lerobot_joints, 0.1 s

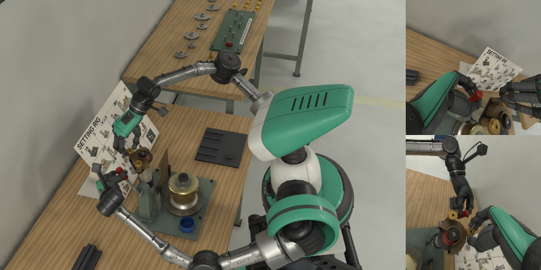R joints 133 44 -103 90 109 -63 5, 584 -117 310, -1 -1 -100, 76 65 -1, 18, tips 14 31 124, 23 64 125, 6 63 125, -10 40 60, -21 39 55. L joints 71 12 -28 73 78 -80 64, 610 -48 262, -40 -87 -29, -83 22 51, 16, tips 15 -31 124, 24 -62 125, 6 -62 125, -10 -43 56, -22 -42 51. Torso joints 181. Base. Camera 337 922 1321, 0 -74 -67, -100 -1 1
{"right_j1.pos": 132.7, "right_j2.pos": 44.0, "right_j3.pos": -103.2, "right_j4.pos": 90.1, "right_j5.pos": 108.8, "right_j6.pos": -62.6, "right_j7.pos": 5.1, "right_grip.pos": 19, "right_thumb_x.pos": 13.9, "right_thumb_y.pos": 30.7, "right_thumb_z.pos": 123.8, "right_index_x.pos": 23.4, "right_index_y.pos": 64.3, "right_index_z.pos": 125.3, "right_middle_x.pos": 6.3, "right_middle_y.pos": 63.0, "right_middle_z.pos": 125.1, "right_ring_x.pos": -9.8, "right_ring_y.pos": 39.9, "right_ring_z.pos": 60.2, "right_little_x.pos": -20.8, "right_little_y.pos": 39.5, "right_little_z.pos": 54.9, "left_j1.pos": 70.9, "left_j2.pos": 11.9, "left_j3.pos": -28.5, "left_j4.pos": 73.2, "left_j5.pos": 77.5, "left_j6.pos": -80.3, "left_j7.pos": 64.3, "left_grip.pos": 17, "left_thumb_x.pos": 14.8, "left_thumb_y.pos": -31.0, "left_thumb_z.pos": 124.0, "left_index_x.pos": 23.8, "left_index_y.pos": -61.8, "left_index_z.pos": 124.9, "left_middle_x.pos": 5.7, "left_middle_y.pos": -62.2, "left_middle_z.pos": 124.5, "left_ring_x.pos": -10.0, "left_ring_y.pos": -42.6, "left_ring_z.pos": 56.1, "left_little_x.pos": -22.0, "left_little_y.pos": -42.0, "left_little_z.pos": 51.0, "t1.pos": 181.0, "forward.pos": 0.0, "left.pos": 0.0, "turn_left.pos": 0.0}

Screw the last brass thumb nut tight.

{"right_j1.pos": 140.8, "right_j2.pos": 40.2, "right_j3.pos": -111.2, "right_j4.pos": 96.4, "right_j5.pos": 94.6, "right_j6.pos": -65.3, "right_j7.pos": 44.6, "right_grip.pos": 3, "right_thumb_x.pos": 15.9, "right_thumb_y.pos": 41.6, "right_thumb_z.pos": 120.9, "right_index_x.pos": 22.6, "right_index_y.pos": 60.3, "right_index_z.pos": 124.0, "right_middle_x.pos": 6.1, "right_middle_y.pos": 56.2, "right_middle_z.pos": 122.4, "right_ring_x.pos": -9.8, "right_ring_y.pos": 40.9, "right_ring_z.pos": 57.2, "right_little_x.pos": -20.7, "right_little_y.pos": 39.5, "right_little_z.pos": 53.3, "left_j1.pos": 70.8, "left_j2.pos": 11.9, "left_j3.pos": -28.5, "left_j4.pos": 73.0, "left_j5.pos": 77.4, "left_j6.pos": -80.2, "left_j7.pos": 64.2, "left_grip.pos": 1, "left_thumb_x.pos": 17.0, "left_thumb_y.pos": -53.8, "left_thumb_z.pos": 115.9, "left_index_x.pos": 21.7, "left_index_y.pos": -51.7, "left_index_z.pos": 122.0, "left_middle_x.pos": 5.4, "left_middle_y.pos": -55.0, "left_middle_z.pos": 121.6, "left_ring_x.pos": -10.4, "left_ring_y.pos": -42.0, "left_ring_z.pos": 56.5, "left_little_x.pos": -21.6, "left_little_y.pos": -42.1, "left_little_z.pos": 51.1, "t1.pos": 181.7, "forward.pos": 0.0, "left.pos": 0.0, "turn_left.pos": 0.0}
